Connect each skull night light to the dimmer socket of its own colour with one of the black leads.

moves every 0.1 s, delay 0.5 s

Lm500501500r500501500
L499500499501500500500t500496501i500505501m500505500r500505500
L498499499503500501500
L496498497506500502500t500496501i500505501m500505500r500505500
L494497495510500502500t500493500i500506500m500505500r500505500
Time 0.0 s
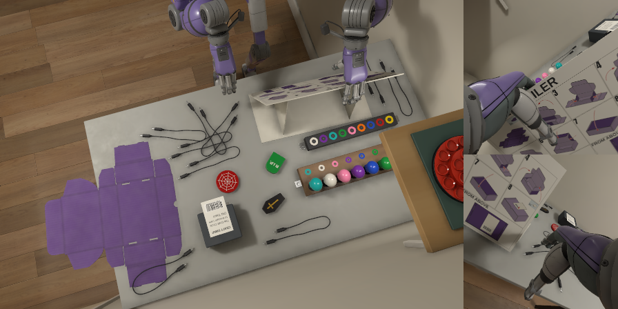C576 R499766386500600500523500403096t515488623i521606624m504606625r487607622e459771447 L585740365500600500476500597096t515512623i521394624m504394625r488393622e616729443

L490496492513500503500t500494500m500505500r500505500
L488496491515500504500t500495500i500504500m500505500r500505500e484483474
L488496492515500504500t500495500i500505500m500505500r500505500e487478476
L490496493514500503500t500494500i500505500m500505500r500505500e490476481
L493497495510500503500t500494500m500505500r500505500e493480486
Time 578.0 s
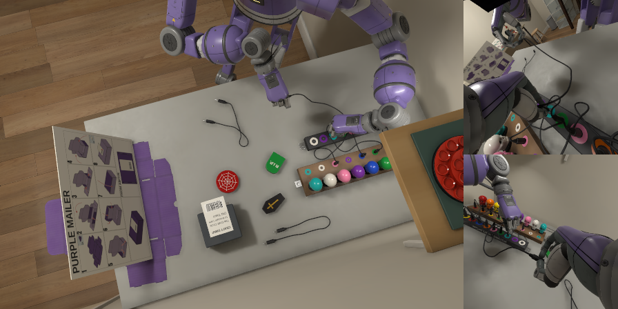C576 R544762361527596493529485406000t518535607i520555608m507545562r490543556e458751410 L592781339495599486597502477000t515464624i517445625m507456564r490458556e625736408

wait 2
L500502500t503479492i503521491r500499500
L500503500t505468485i506531483
L500505500t505465482i506535479
L500507501t506464482i507535479
L501508501t506465482m500499499
L501509501
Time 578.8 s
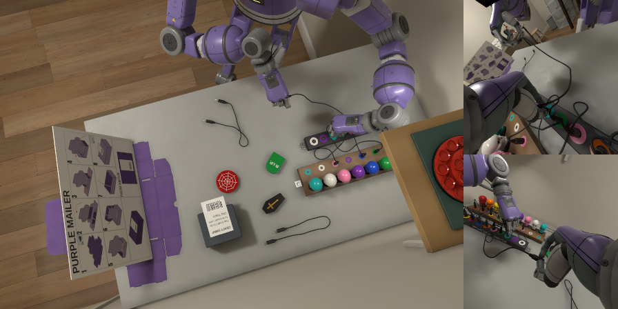C576 R544762361527596493529485406000t518535607i520555608m507545562r490543556e458751410 L592782339495599486597502477000t515464624i517445625m507456564r490458556e625736408

L501509500500500500500
L500509500
hold
hold
hold
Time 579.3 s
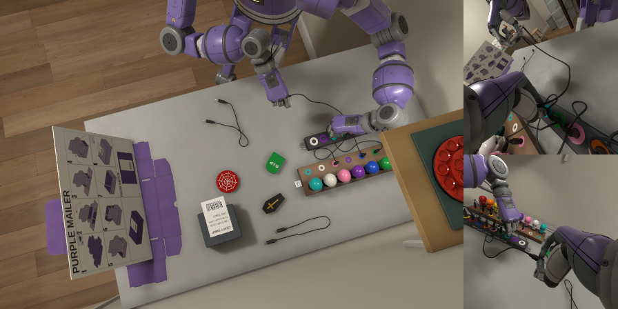C576 R544762361527596493529485406000t518535607i520555608m507545562r490543556e458751410 L592784340494599486597502477000t513463624i516445625m507455563r490457556e625737409

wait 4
L500503500t503481493i503519492
Rt502510495 L500498500500500500500t499500500i500501500
L500497501t500501500i498499500
Lt501502500i494497500
Lt502501499i498498499
L500498499t501502499i499498499
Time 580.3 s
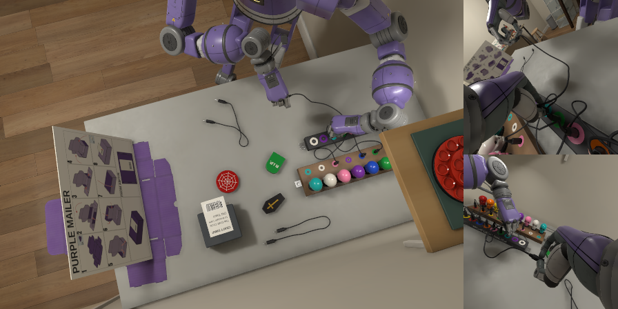C576 R544762361528596493529485406000t518535607i520555608m507545562r490543556e458751410 L592784339494599485597502477000t513463623i517445625m507455563r490457556e625737409

R501500498500501498500 L500492499t502507500i498491499m500502503r500501504
R503500497499502496500 L499484500t502507501i498490500m500501504r500502506
R510500492496505493500 L498470500499502501500t502504501i499493500m500501508r500503507
R518499487494508489500 L495458499499504504500i500498501m500500505r500501505
R524499483492510484500 L490451497498508508500r500501504
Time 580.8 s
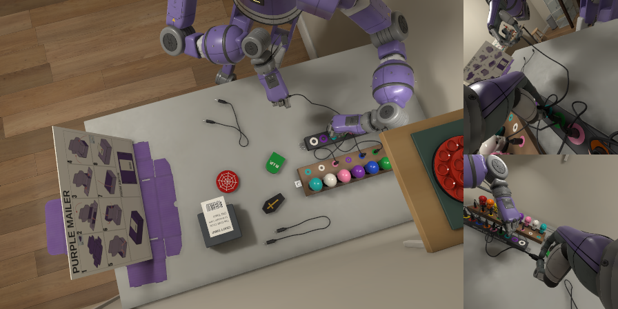C576 R544762361527596493529485406000t519535607i520555608m507545562r490543556e458751410 L592783340494599485597502477003t512467624i517442625m507455563r490457556e625737409

R525499480491512481500 L486451495498511512500i500501500m499500502
R521497478490513480500e522514522 L481453494497514515500m499500502e505488478
R516496478490513480500e522512523 L478456493496515516500e507484476
R510496479490513480500e523512526 L475460492497515517500m500500502e503486474
R505496479490514479500e520509524 L473464491497516518500m500500502
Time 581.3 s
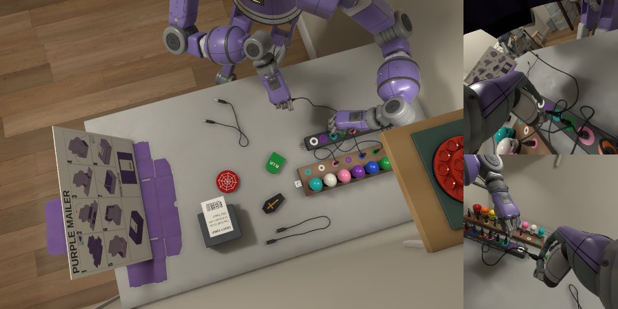C576 R550761356539591484518476405000t519535607i520555608m507545562r490543556e464755415 L590768339490598484596506473013t514473624i515433625m507456570r490460564e628733406

R497494478489514478500e513506516 L471470490496517518500m500500502
R490493478489514477500e508503510 L470476490496516518500m500500502
R485493480490514478500e505502507 L472487492497513515500
R485493484491512481500e503500502 L477499495497509511500
R489495489493509487500e502500499 L482507497498505506500
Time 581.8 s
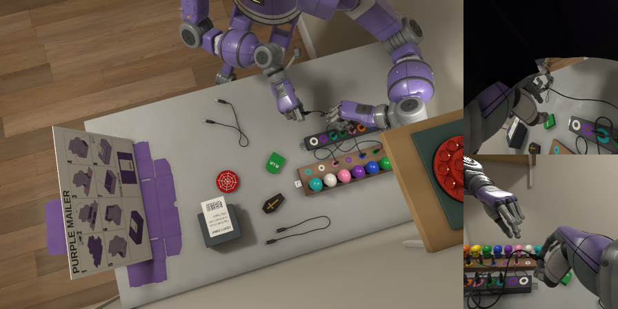C576 R559759343561567458484459410000t519535607i520555608m507545562r490543556e475761427 L578744336459590485581528448013t514472624i515433625m506457572r490460566e629726393

R494496493496505492500e502500497 L487508498
R498498497498503496500e501500498 L494506499
R499500499
hold
hold
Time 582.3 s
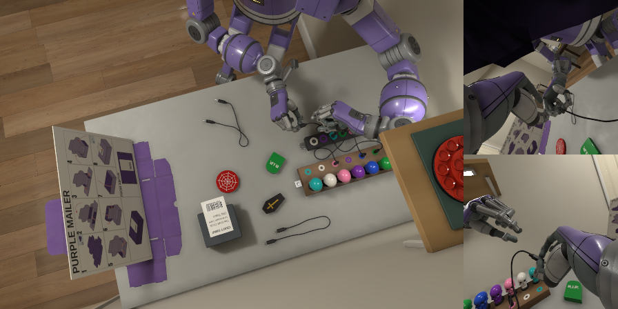C576 R554754332567534434449456426000t519535607i520555608m507545562r490543556e478762429 L563736332435576493557543430012t514472624i515433625m506457574r490460566e624728382

hold
hold
hold
hold
hold
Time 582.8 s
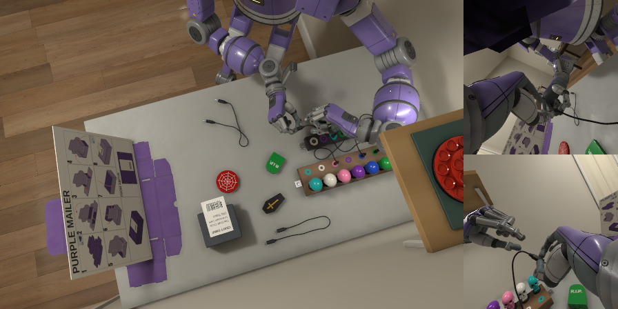C576 R553753331566529431444457429000t519535607i520555608m507545562r490543556e478762429 L560738332434575493556543429012t514472624i515433625m506457574r490460566e623728382

hold
L498502500501499500500
L496505500502497499500
L493510500503493498500
L490514500503491497500
L490517501504491497500
L490518503504491498500
L494515504502494499500
L497510505
hold
